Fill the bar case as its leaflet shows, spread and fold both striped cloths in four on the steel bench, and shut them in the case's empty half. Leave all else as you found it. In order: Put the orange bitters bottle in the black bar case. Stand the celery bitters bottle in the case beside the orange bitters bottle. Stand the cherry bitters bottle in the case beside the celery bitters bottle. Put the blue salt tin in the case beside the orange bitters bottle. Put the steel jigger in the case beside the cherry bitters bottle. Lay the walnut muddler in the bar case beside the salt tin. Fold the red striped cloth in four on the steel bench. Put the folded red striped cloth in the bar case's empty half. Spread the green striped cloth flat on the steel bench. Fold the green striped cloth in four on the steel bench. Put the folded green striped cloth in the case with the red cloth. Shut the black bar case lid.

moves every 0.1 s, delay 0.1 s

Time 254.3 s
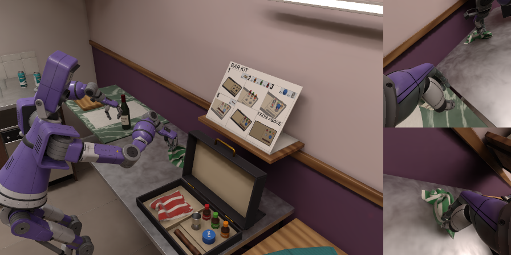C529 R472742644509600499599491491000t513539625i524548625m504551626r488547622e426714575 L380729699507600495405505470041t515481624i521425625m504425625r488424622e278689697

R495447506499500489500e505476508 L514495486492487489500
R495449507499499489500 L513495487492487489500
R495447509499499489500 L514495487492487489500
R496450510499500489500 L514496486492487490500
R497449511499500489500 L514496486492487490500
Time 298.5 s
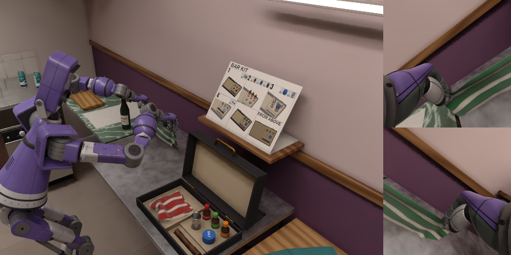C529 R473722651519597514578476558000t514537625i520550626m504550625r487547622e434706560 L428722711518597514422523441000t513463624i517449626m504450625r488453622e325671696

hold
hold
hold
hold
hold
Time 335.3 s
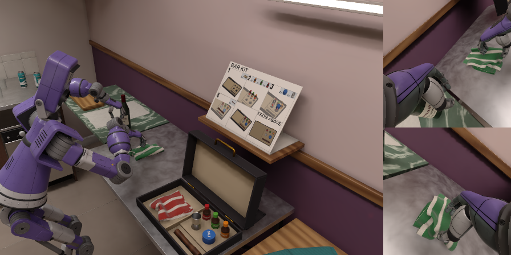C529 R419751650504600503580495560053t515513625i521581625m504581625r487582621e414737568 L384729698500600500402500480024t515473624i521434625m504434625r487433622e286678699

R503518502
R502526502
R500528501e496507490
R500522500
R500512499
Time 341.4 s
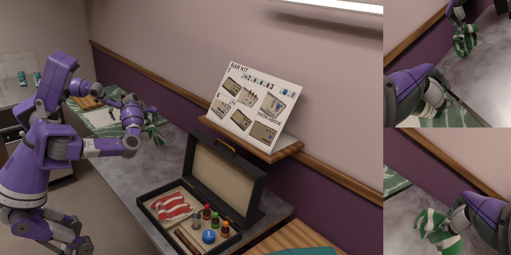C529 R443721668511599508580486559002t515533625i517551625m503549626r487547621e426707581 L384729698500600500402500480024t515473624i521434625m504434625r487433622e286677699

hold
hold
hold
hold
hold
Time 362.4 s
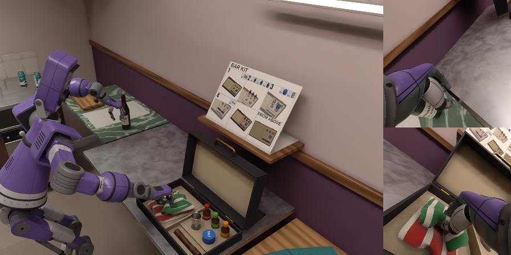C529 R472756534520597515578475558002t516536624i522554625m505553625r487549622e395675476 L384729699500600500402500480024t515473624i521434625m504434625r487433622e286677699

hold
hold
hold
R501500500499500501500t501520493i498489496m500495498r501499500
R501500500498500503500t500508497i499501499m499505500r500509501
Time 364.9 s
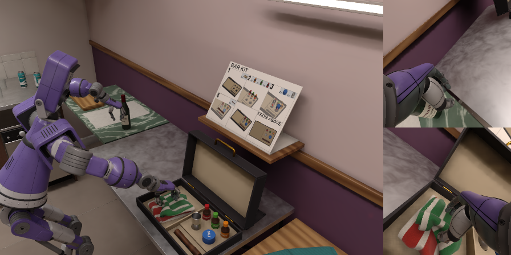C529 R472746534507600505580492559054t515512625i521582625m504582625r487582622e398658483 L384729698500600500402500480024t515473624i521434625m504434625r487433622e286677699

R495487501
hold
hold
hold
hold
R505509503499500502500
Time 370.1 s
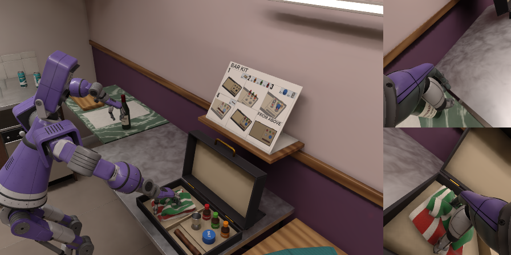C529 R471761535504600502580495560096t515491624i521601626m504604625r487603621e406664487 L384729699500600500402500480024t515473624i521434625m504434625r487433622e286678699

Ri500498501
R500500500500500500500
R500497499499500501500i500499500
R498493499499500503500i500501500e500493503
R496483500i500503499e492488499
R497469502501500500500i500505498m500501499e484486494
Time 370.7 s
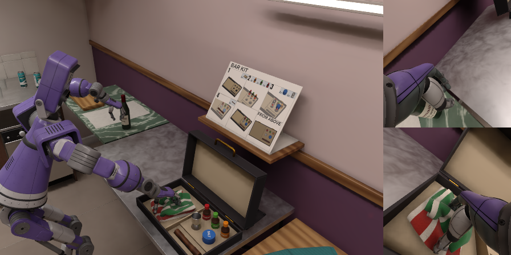C529 R471757534502600502580497560092t515491624i521598627m504598626r487603621e405661487 L384729698500600500402500480024t515473624i521434625m504434625r487433622e286678699

R498465501502501498500m500504499e481487492
R498467501503501497500m500505499
R498479501502500497500
R499491501
hold
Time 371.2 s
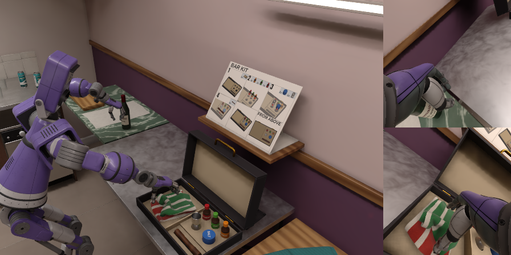C529 R470744535507600505580491559095t515491624i521598626m504603625r487603621e398655485 L384729698500600500402500480024t515473624i521434625m504434625r487433622e286678699

hold
R500500500
hold
Rt500501501i500505499r500499500
R500500501t500509501i500500499m500494500r500493500
R500500503500500501500t500514501i500493499m500488500r500487500
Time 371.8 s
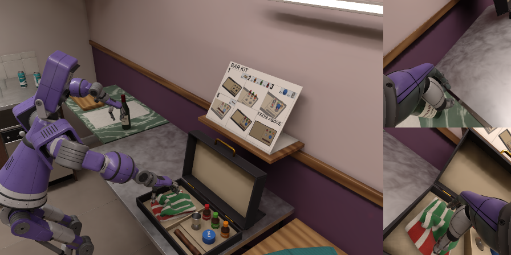C529 R470744535507600505580492559093t515493624i521600626m504602625r487601621e398655485 L384729698500600500402500480024t515473624i521434625m504434625r487433622e286678699

R499501506i500489500m500488500r500487500
R498501508499500501500t500509499i500490499m500489500r500494500
R498501508499500501500t500501500i500499500m500499500r500497500
R498501509499500501500t500510500i500495500m500496500r500498500
R498501509499500501500t500501500i500499500m500499500
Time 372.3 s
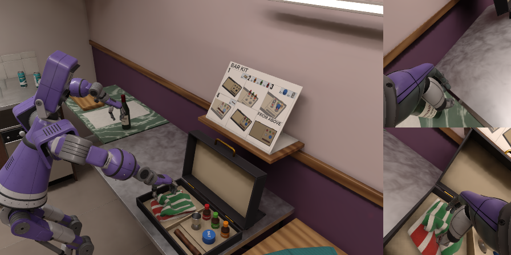C529 R469744539505600504580494559067t515507625i521589626m504589625r487588621e401651489 L384729698500600500402500480024t515473624i521434625m504434625r487433622e286677699

R498501510499500501500t500509500i500493500m500496500
R498503509499500502500t500497500i500499500m500499500e506499506
R498506508
R500509506i500502500
R503513504
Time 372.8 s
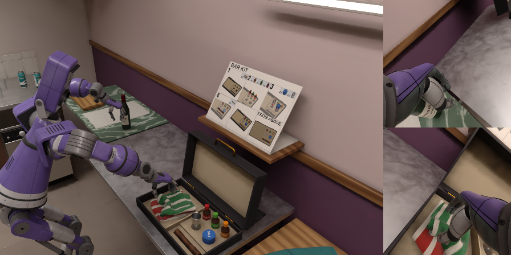C529 R468747543502600502580497559062t515508625i521585626m504586625r487587621e404651492 L384729698500600500402500480024t515473624i521434625m504434625r487433622e286678699

R506515505
R509515507
R510515507
R511515507
R510514507
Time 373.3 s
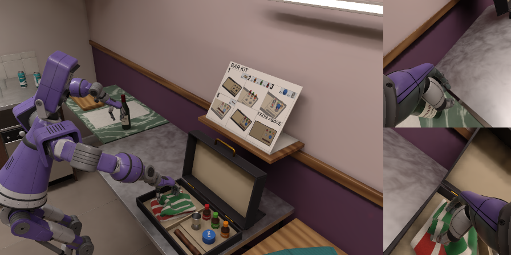C529 R473755546502600502580497559063t515508625i521586626m504586625r487587621e409664489 L384729698500600500402500480024t515473624i521434625m504434625r487433622e286678699

R510513507
R507511505
R504508503
R502504501
Rt500500499
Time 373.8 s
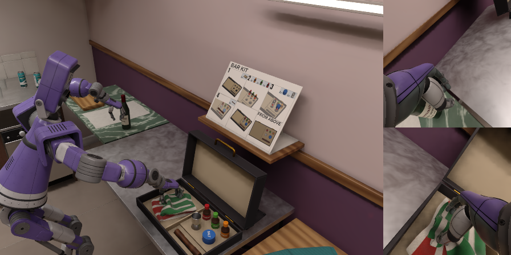C529 R476759549503600502580497559063t515507625i521586626m504585625r487587621e411673488 L384729698500600500402500480024t515473624i521434625m504434625r487433622e286678699

hold
Rm499501500
Rm499502500
hold
Rr500499500
R499502499t500494501i500506500m500507501r500505500
R498502498t500487500i500511500m500515500r500510500
R497502498t501480498i500512500m500522499r500514500
R497503498t501478495i500514499m501526498r500512500
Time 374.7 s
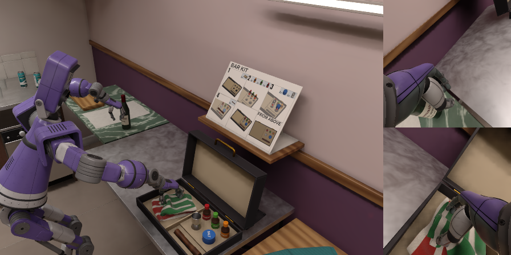C529 R475760548503600502580496560080t515499624i521594626m504594625r487594621e410672488 L384729698500600500402500480024t515473624i521434625m504434625r487433622e286678699

R497503497t500488497m501520497
R496502497t500498500m501512498r500506500
R496501498t500504502
R497501499m500500501
R497501498t500503501m500496501
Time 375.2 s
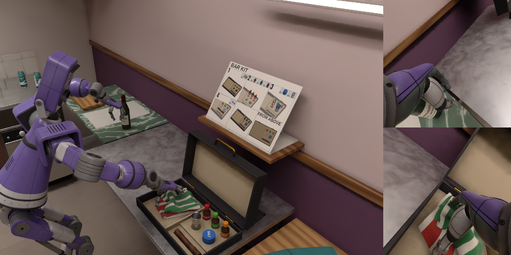C529 R474760547503600503580496559096t515486622i521606624m504618623r487607621e410671488 L384729698500600500402500480024t515473624i521434625m504434625r487433622e286678699

R497501498m500494501
R497502498m500492502
R497502498i501500500m500492502
R497502497m500491502
R496502497m500490502
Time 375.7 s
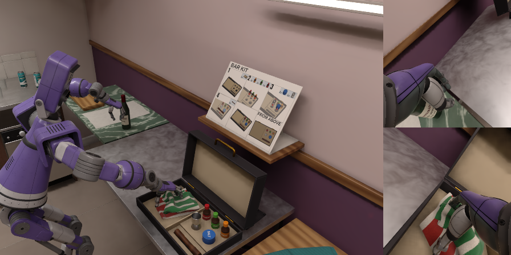C529 R472761546503600503580496560096t515488623i521606624m504613624r487607621e409670487 L384729698500600500402500480024t515473624i521434625m504434625r487433622e286678699

R496503497m499490502
R496503498i499500500m499491502
Rm499491502
Rm500491502
hold
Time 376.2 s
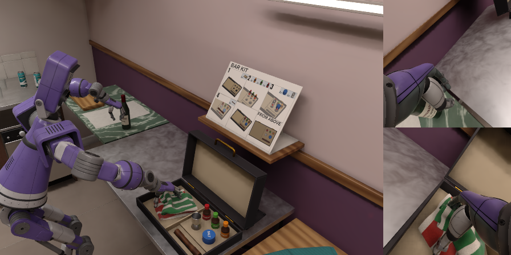C529 R471760546504600503580495560096t515488623i521606624m503607625r487607621e408669487 L384729699500600500402500480024t515473624i521434625m504434625r487433622e286678699

Rm501492502
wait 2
R498498499
R498491499
R498482499
R498474499m500499500
R497468499501500499500m500505499
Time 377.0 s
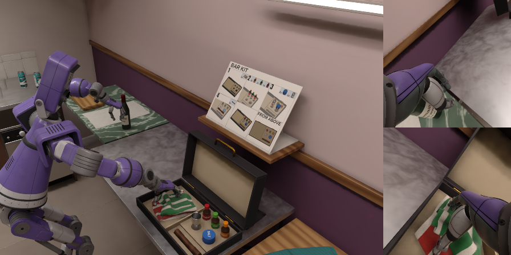C529 R471755545503600503580496559096t515488623i521606624m504600627r487607621e407660489 L384729698500600500402500480024t515473624i521434625m504434625r487433622e286678699

R496464498502500497500m500506499
R495469497502500497500
R495478497502500498500
R497489498
R499496499
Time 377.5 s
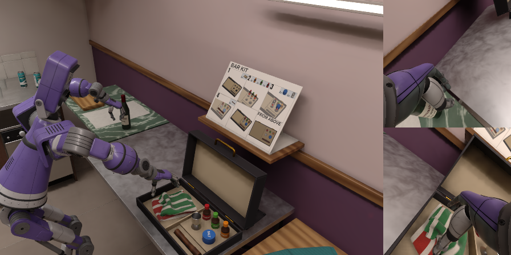C529 R469740544507600506580491559096t515488623i521606624m504606626r487607621e402645494 L384729698500600500402500480024t515473624i521434625m504434625r487433622e286678699

hold
hold
hold
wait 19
R500501500t500507501i500494501m500498499r500497500
R499503500499501500500t500512501i500488501m500493499r500492500
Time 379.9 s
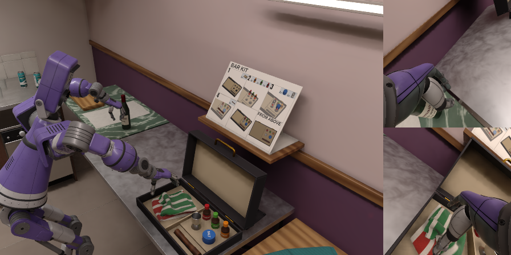C529 R469740544507600506580491559096t515489623i521604624m504605626r487606622e402644495 L384729698500600500402500480024t515473624i521434625m504434625r487433622e286678699

R499505500499503501500t500515501i500485501m500489500r500488500
R499505500499504501500t500513500i500487500m500487500r500488500
R498506499499504501500t500513500i500487500m500487500r500488500
R498506500499504501500t500507500i500489500m500488500r500488500
R499506500499504501500t500507500i500495500m500489500r500488500
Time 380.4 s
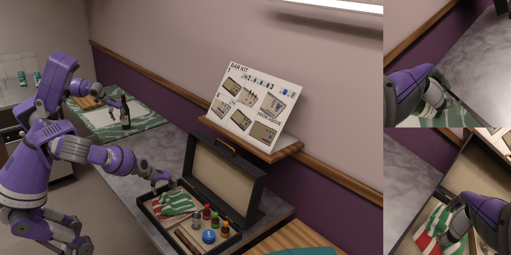C529 R468743543505600503584494554059t515510624i521582625m504587625r487588622e400654487 L384729698500600500402500480024t515473624i521434625m504434625r487433622e286678699

R499506500499504501500i500497500m500495500r500495500
R498505500499503501500t499500500i500499500m499500500r500496500
R498505500499503501500t500505500i500495500m499500500
R499505500499504501500t500501500i500499500m500498500
R499506500500504501500t500505500i500498500
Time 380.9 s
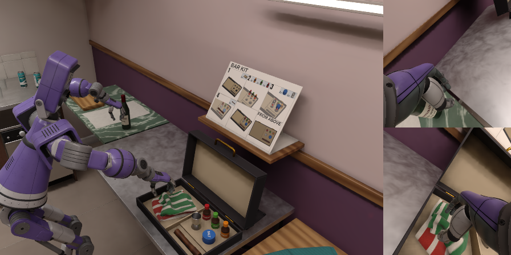C529 R467746543504600501587496548049t515515624i521577625m504581625r487580622e401658485 L384729698500600500402500480024t515473624i521434625m504434625r487433622e286678699

R497507499500503501500t500499500i500502500
R495509498499502501500m500499500
R494511497
R492512496
R491513495
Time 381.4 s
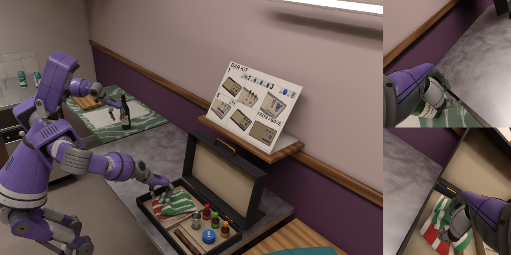C529 R464751542503600501589497546050t515514624i521579625m504580625r487580622e401662484 L384729698500600500402500480024t515473624i521434625m504434625r487433622e286678699

R490513495
R490514495
R490513495
R491512496
R493510497
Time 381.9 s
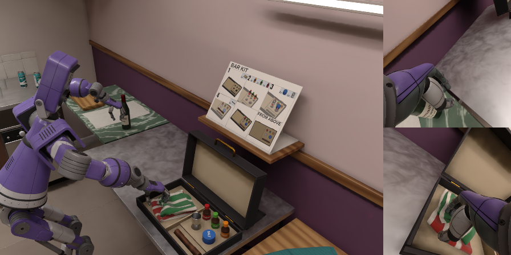C529 R460757539503600501589497546050t515514624i521579625m504579625r487580622e399665481 L384729698500600500402500480024t515473624i521434625m504434625r487433622e286678699

R495508498
R497506498i501500500
hold
R499504499500501501500m500501501
Rr500501500
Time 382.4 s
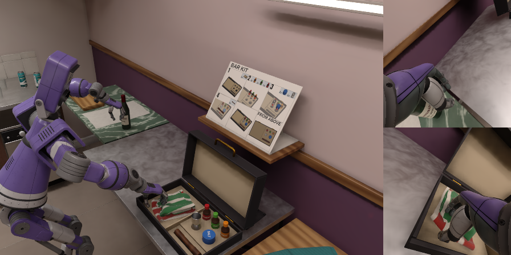C529 R458759539503600501589497545050t515514624i521580625m504579625r488579621e398666481 L384729699500600500402500480024t515473624i521434625m504434625r487433622e286678699

Rm500501501
hold
Ri500499500
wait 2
R500495499
R500485499i500498501
R499471500500498500500m500501500
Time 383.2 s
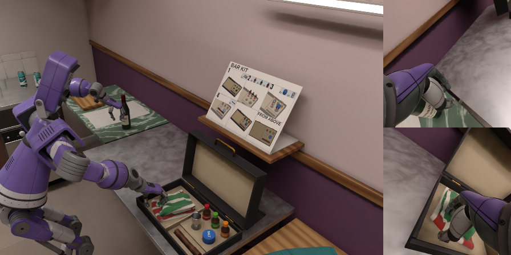C529 R458756539503600501589497545050t515514624i521579625m504580626r488580621e397663481 L384729698500600500402500480024t515473624i521434625m504434625r487433622e286678699

R497461502501496498500i500500501
R496460502502494497500i500501499m500500499
R496469502502494498500i500501499
R498482502502496499500m500499500
R500494501501498499500
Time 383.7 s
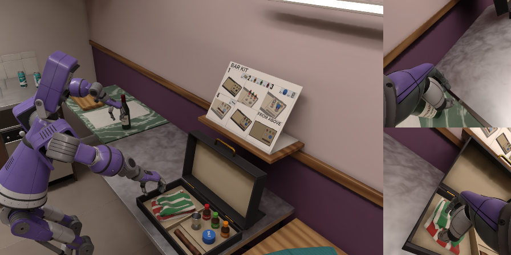C529 R457740540506600504585493552050t515514624i521579625m504580625r488580621e391647486 L384729699500600500402500480024t515473624i521434625m504434625r487433622e286678699

hold
hold
hold
hold
R501500501
R506499503499499499500
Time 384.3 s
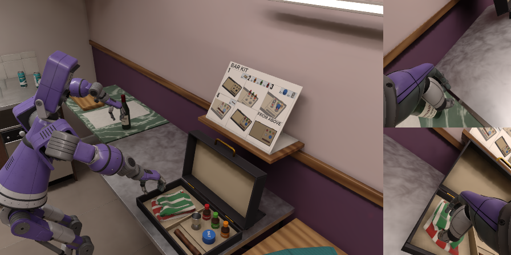C529 R457739540507600504585492553050t515514624i521579625m504579625r488580621e391647485 L384729698500600500402500480024t515473624i521434625m504434625r487433622e286678699

R515496508499498496500e508509498
R525492514498497494500e512518495
R535487519498497491500e517525495
R541483522498497490500e521531497
R545477525499498489500e522537497
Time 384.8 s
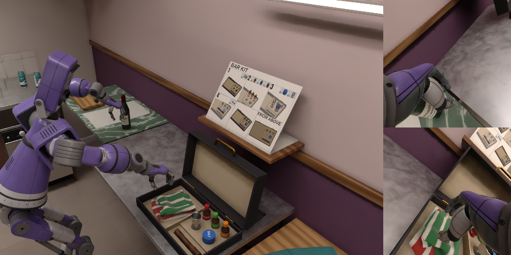C529 R471734548518598502581484557050t515514624i521579625m504579625r488580621e398656484 L384729698500600500402500480024t515473624i521434625m504434625r487433622e286677699

R546473525500499490500e524543499
R544469522501501492500e524548501
R540469515503502495500e522550504
R535471509505502498500
R528478501507502501500
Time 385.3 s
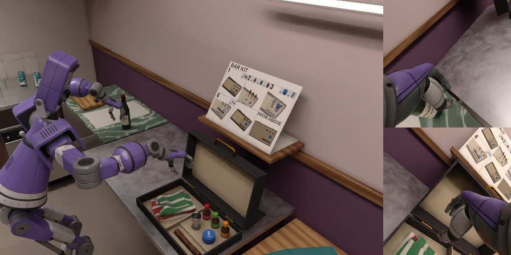C529 R493719557528596505579474555050t515514624i521579625m504579625r488580621e410681486 L384729698500600500402500480024t515473624i521434625m504434625r487433622e286677699

R521484495509501504500e513547512
R514491490509500507500e509546513
R508500487509499508500e507543514
R504503488509498508500e504535513
R500507490509497507500e502531512
